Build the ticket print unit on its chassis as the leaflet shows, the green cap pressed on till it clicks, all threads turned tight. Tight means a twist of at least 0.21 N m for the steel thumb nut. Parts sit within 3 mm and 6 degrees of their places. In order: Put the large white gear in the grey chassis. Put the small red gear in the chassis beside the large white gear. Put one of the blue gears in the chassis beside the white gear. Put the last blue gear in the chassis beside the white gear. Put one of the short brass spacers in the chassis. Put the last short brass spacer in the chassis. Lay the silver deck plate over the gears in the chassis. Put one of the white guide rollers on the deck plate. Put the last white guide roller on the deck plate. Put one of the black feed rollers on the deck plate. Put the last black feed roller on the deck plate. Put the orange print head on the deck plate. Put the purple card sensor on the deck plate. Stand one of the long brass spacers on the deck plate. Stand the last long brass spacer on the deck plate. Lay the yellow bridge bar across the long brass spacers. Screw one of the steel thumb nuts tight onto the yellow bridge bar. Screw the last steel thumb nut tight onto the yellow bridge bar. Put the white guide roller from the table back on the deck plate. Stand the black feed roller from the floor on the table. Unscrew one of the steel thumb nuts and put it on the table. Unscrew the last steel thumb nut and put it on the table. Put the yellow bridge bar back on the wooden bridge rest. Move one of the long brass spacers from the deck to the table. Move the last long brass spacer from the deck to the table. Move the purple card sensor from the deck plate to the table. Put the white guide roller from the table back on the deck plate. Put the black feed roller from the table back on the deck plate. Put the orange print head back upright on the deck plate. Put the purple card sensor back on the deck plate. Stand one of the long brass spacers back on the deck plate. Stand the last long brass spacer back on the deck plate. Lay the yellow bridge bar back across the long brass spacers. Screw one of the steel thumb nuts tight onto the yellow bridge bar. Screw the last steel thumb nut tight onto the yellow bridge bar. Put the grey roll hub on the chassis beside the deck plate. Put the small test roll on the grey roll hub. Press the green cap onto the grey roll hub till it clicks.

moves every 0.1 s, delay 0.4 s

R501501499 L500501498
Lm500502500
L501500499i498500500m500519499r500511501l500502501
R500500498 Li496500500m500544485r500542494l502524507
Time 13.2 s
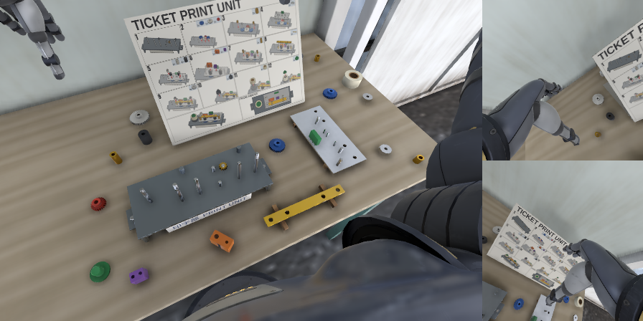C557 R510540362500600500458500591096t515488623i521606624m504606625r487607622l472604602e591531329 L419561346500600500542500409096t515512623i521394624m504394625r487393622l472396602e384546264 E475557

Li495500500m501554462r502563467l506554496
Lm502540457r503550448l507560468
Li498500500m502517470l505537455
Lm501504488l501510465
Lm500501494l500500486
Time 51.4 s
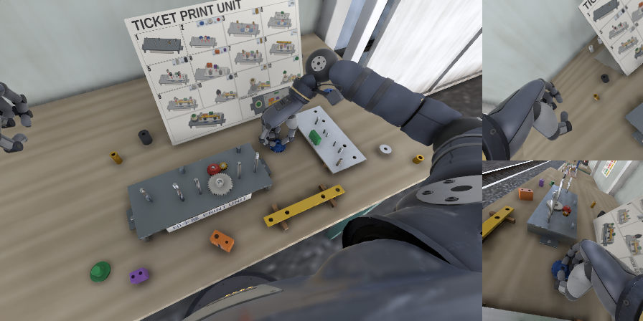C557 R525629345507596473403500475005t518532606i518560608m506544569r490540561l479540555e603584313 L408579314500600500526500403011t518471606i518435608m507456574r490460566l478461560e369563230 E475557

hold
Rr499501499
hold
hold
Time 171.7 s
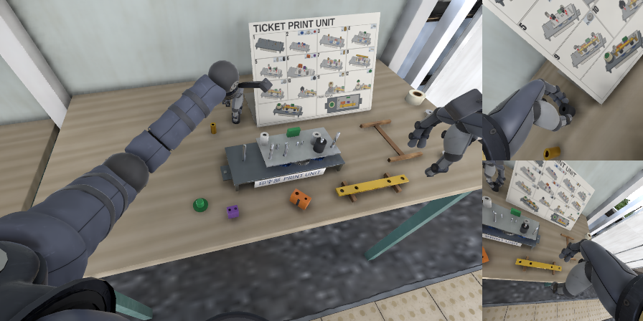C550 R586581322500600500513500599054t515512624i524581625m506581625r490540566l479539559e639554237 L497623402500600500489500401023t515473625i523435626m506434626r490460566l479461559e443597318 E518550

L501490498r500500497l501499498e497491506
L500478499r500500497l501499498
L501463499r500500497l500500498
L502452497r500500497l500500498
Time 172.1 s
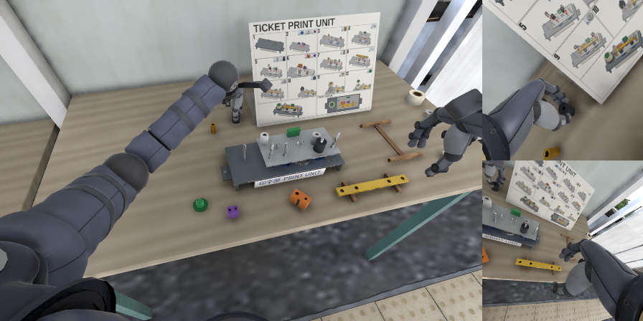C550 R586581322500600500513500599054t515512624i524581625m506581625r490540566l479539559e639554237 L497624402500600500489500401021t515470624i524435626m506434625r490460564l479461557e443597318 E518550

L504446494
L507448488r500499498l500499498
L517462475499501500500
L526478461499502500500
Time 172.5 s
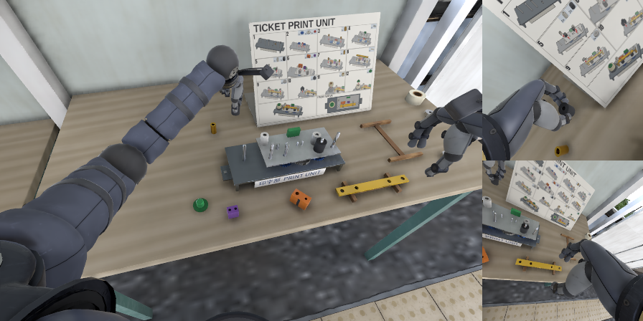C550 R586581322500600500513500599054t515512624i524581625m506581625r490540566l479539559e639554236 L497615402500600500489500401021t515470625i524436626m506434625r490460561l479460554e443593321 E518550

L530490454500503501500t502486496i499508498m500506498r500499499l500499499
L531495452500503501500t502485495i499509497m499507497
L532496451500503500500t502483495i499510497m499508497
L533497451t502483495r499499499e511507497
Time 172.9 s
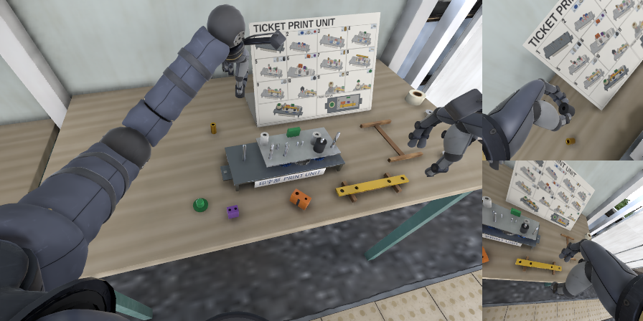C550 R586581322500600500513500599054t515512624i524581625m506581625r490540566l479539559e639554237 L502593395501600500488500401021t515470625i524436626m506434625r490460558l478459552e446585325 E518550

L532498452499503500500
L531499453r500499499
L528504458500502500500e510506496
L523510465e500502499
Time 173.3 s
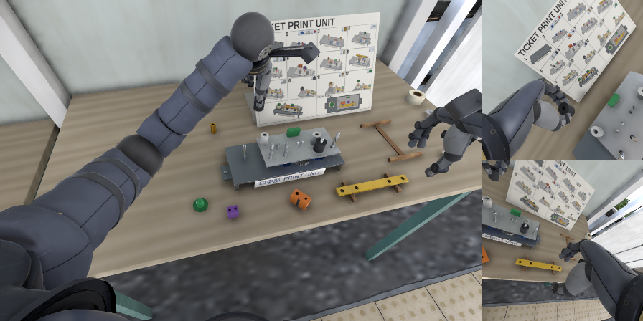C550 R586581322500600500513500599054t515512624i524581625m506581625r490540566l479539559e639554237 L515590375500600501484501401020t515470624i524436625m506435625r490459557l478458551e452589324 E518550

L514515477e493504498
L507517489e490507497
L503512495499501500500e489507497
L501505498
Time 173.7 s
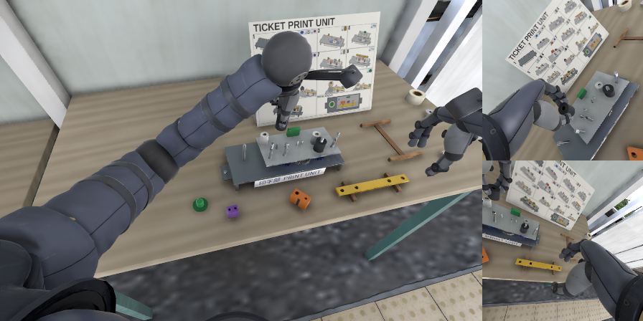C550 R586581322500600500513500599054t515512624i524581625m506581625r490540566l479539559e639554237 L527591357501600501481501402020t515470624i524436625m506435625r490458556l478458551e460591322 E518550

hold
hold
L502501497500500499500
L503502496501500497500
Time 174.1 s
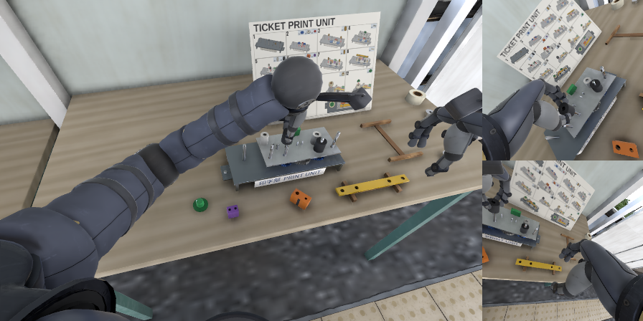C550 R586581322500600500513500599054t515512624i524581625m506581625r490540566l479539559e639554237 L530596353500600501481501402020t515470624i524436625m506435625r490458556l478458551e461593321 E518550

L502503496
L501505498
L501507498
L501508498
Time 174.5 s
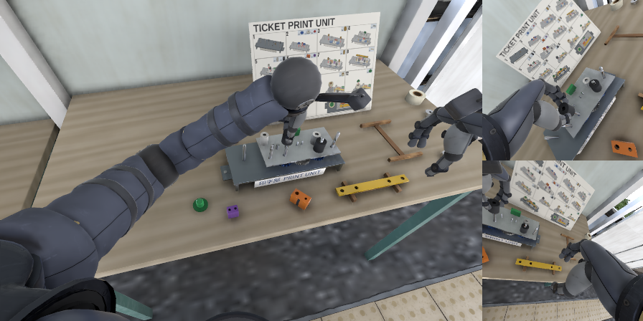C550 R586581322500600500513500599054t515512624i524581625m506581625r490540566l479539559e639554237 L530596352501600500480500402020t515470624i524436625m506435625r490458556l478458551e460593321 E518550

L501512498
L501517499
L501519499
L501518499
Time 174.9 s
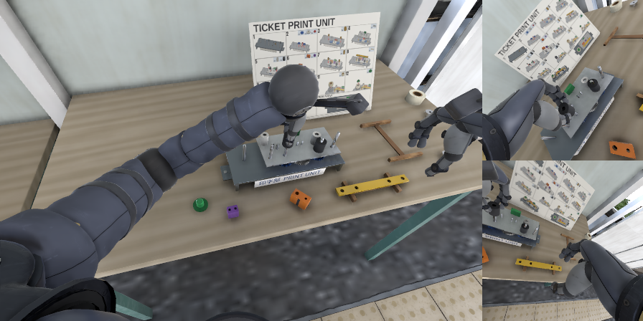C550 R586581322500600500513500599054t515512624i524581625m506581625r490540566l479539559e639554237 L530599352503600501480502402020t515470624i524436625m506435625r490458556l478458551e459595320 E518550

L501515498
L501511498
hold
hold
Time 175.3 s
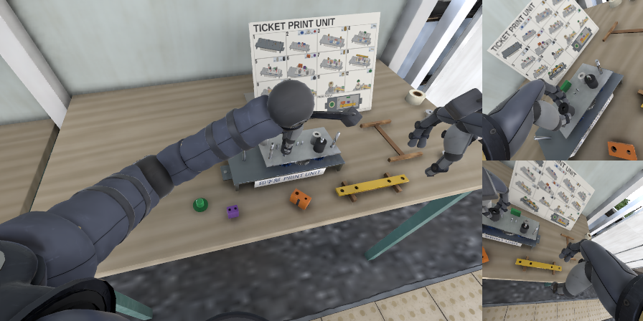C550 R586581322500600500513500599054t515512624i524581625m506581625r490540566l479539559e639554237 L530605352503600501480502402020t515470624i524436625m506435625r490458556l478458551e458598318 E518550

hold
Lt501491498i499505499m500504499
Lt499500500i500501500m500501500
L501500499t500501500i500499500m500499500
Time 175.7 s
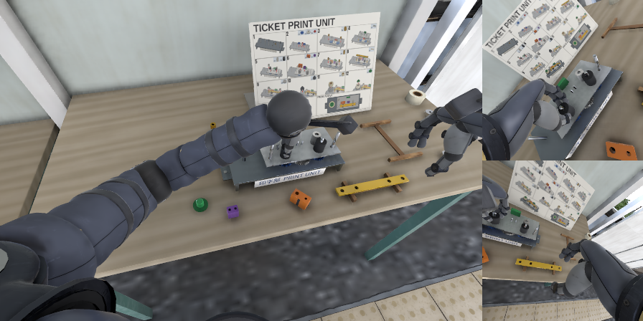C550 R586581322500600500513500599054t515512624i524581625m506581625r490540566l479539559e639554237 L530609352503600501480502402020t515470624i524436625m506435625r490458556l478458551e456600316 E518550

Lt500502500i500497500m500497500
Lt500503500i500496500m500496500
L501500498t500506500i500494500m500494500r500501502l500501501
Lm500497500r500503503l500500503
Lr500501506l500501503
L501499498t500503500i499498500m501499500r500501504l501502506
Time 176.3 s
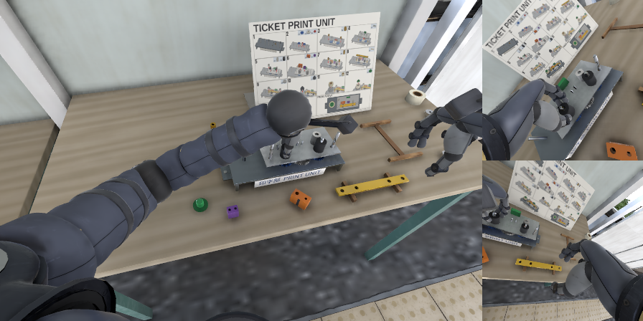C550 R586581322500600500513500599054t515512624i524581625m506581625r490540566l479539559e639554237 L530609352503600501480502402024t515472625i524434626m506433625r490458556l478458551e456600316 E518550

L501491497t500510500i499490500m501490500r500500503
L502483496500503500500t501514499i500486499m500486500r500500502l500500503
L503484492500509500500m500489500r500500502l500500502
L504490488500515500500t500506500r500500502
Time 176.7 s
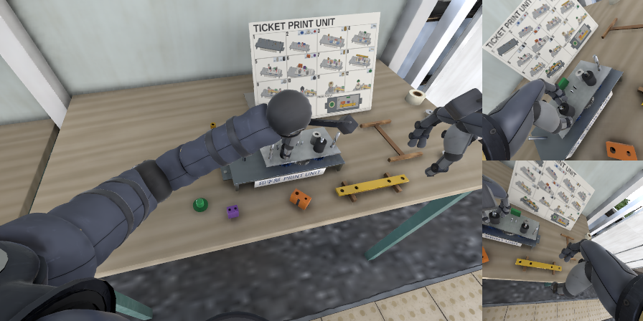C550 R586581322500600500513500599054t515512624i524581625m506581625r490540566l479539559e639554237 L530609352503600501480502402035t514478625i524428626m506428625r490460561l478459554e456600317 E518550

L503497488500518501500i500498500r500500502
L503501489500520501500r500500502
L503503490500520500500
L503503490500520500500e476500500
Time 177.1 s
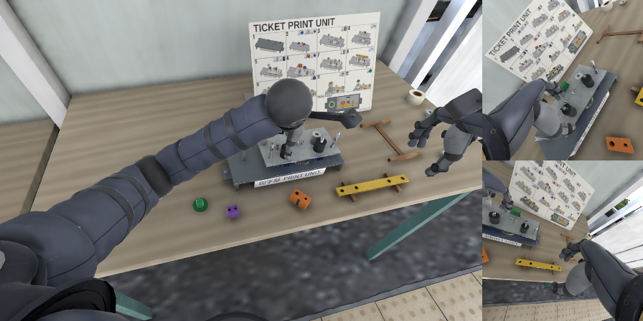C550 R586581322500600500513500599054t515512624i524581625m506581625r490540566l479539559e639554237 L531603350503600501472502404061t515491624i524415625m506415625r490460564l478460559e457598318 E518550

L503503491500519500500
L503503491500519500500
L503504491500519500500
L503504492500519500500
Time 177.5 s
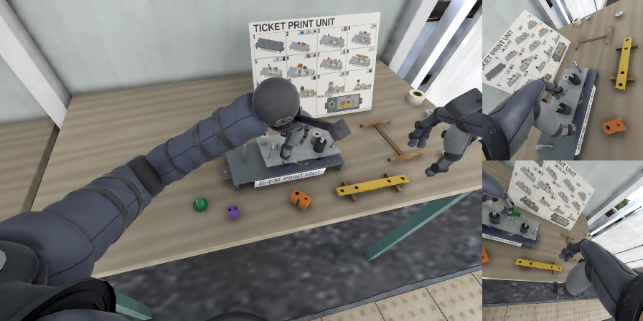C550 R586581322500600500513500599054t515512624i524581625m506581625r490540566l479539559e639554237 L532603346503600500445502416063t515492625i524414625m506415625r490460566l479461559e453598318 E518550

L503504492500520500500
L503505491500520500500
L503505491500519501500
L503505491500519501500
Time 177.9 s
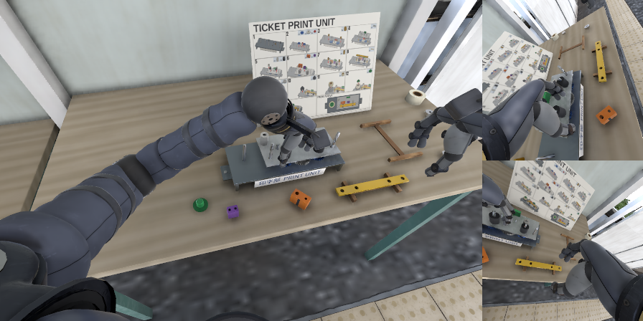C550 R586581322500600500513500599054t515512624i524581625m506581625r490540566l479539559e639554237 L533604342502600500424502435063t515492625i524414625m506415625r490460566l479461559e448598318 E518550

L503505491500519500500
L503505491500519500500
L503505492500519500500
L503505492500520500500
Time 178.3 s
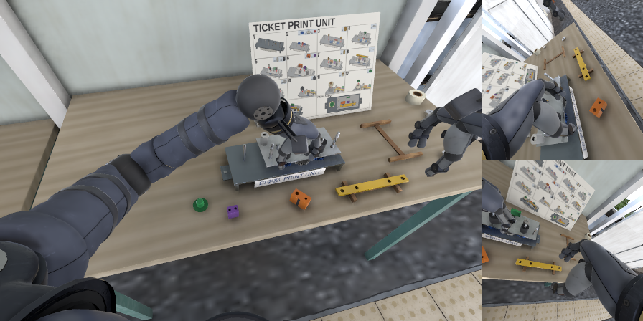C550 R586581322500600500513500599054t515512624i524581625m506581625r490540566l479539559e639554237 L534606339501600499408501460063t515492625i524414625m506415625r490460566l479461559e445598318 E518550

L503505492500520500500
L503505491500519500500
L503505491500519500500
L503506491500519500500
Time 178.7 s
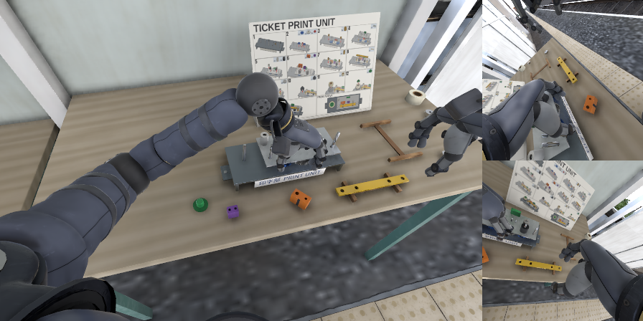C550 R586581322500600500513500599054t515512624i524581625m506581625r490540566l479539559e639554237 L534608336501600499401501488063t515492625i524414625m506415625r490460566l479461559e444597319 E518550

L502506492501519501500
L502506492501520501500
L503506492500520500500
L503507491500519500500
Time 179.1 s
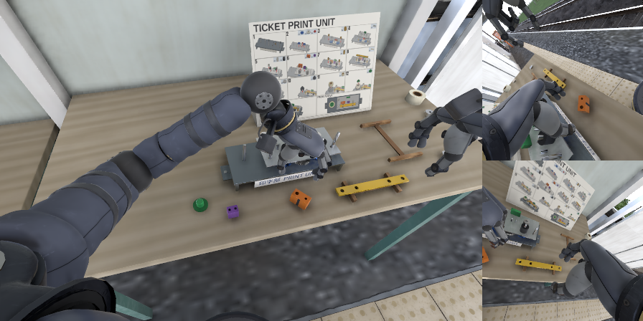C550 R586581322500600500513500599054t515512624i524581625m506581625r490540566l479539559e639554237 L535610333501600499401501517063t515492625i524414625m506415625r490460566l479461559e446596319 E518550

L503508490500518500500
L503511490500517500500
L503514490500511500500
L502516491500505500500
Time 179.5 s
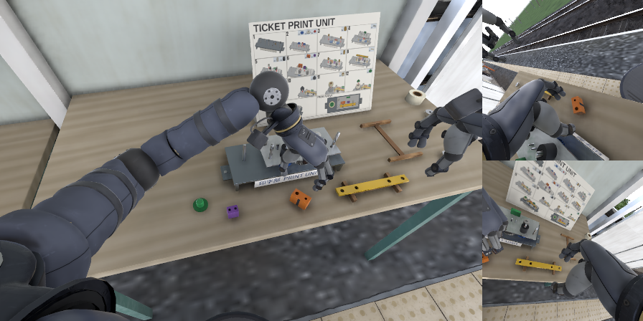C550 R586581322500600500513500599054t515512624i524581625m506581625r490540566l479539559e639554237 L536612330501600499410501544063t515492625i524414625m506415625r490460566l479461559e449595320 E518550

L502511494
hold
hold
hold
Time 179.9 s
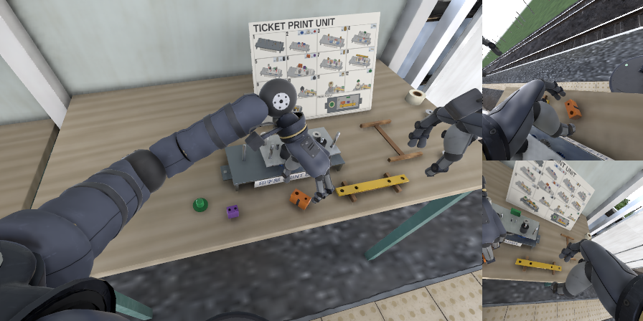C550 R586581322500600500513500599054t515512624i524581625m506581625r490540566l479539559e639554237 L537616327501600499421501561063t515492625i524414625m506415625r490460566l479461559e452596320 E518550

L502506498501500501500t500496500i500506500m500505500
L503511497501501502500
L502512497501501501500t500496500i500506500m500505500
L501510498t500496500i500505500m500505500
L501507499t500496500i500505500m500505500
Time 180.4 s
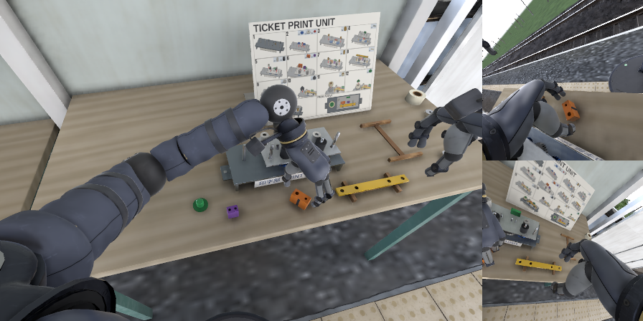C550 R586581322500600500513500599054t515512624i524581625m506581625r490540566l479539559e639554237 L537619326501600499422501562063t515492625i524414625m506415625r490460566l479461559e452597319 E518550

L501503499t500496500i500505500m500505500
Lt500496500i500505500m500505500
Lt500496500i500505500m500505500
Lt500495500i500504500m500505500
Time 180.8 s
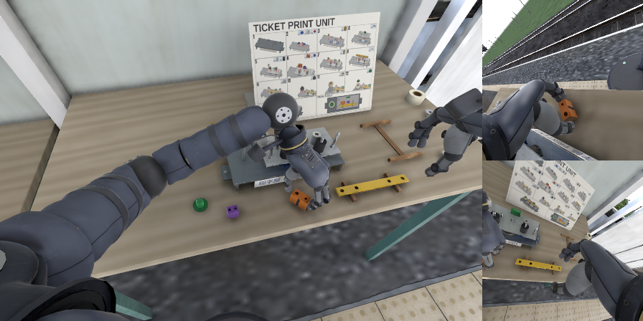C550 R586581322500600500513500599054t515512624i524581625m506581625r490540566l479539559e639554237 L538623325500600500422499563050t515487625i524422625m506422625r490460566l479461559e453599318 E518550

Lt500497500i499500500m500501500
Lt501490498i499503499m500503498r500499498l500500499
Lt501483497i499506499m500506498r500500497l501500497
Lt501482497i499508499m500508498
Lt501483497i499510499m500510498r500500497l501499497
